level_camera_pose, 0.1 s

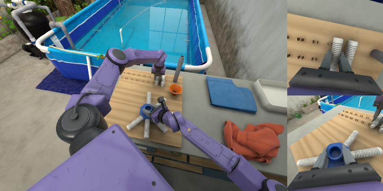R 26 582 347, -54 54 64, 76 0 65, 44. L 108 639 650, 3 99 10, 98 -1 -21, 26. Base. Head 47 53. Camera 677, 0 80 61, 100 0 0
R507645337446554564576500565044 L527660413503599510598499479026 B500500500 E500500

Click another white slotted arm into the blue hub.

R506646337455555571584500554034 L525652408502599510598500479000
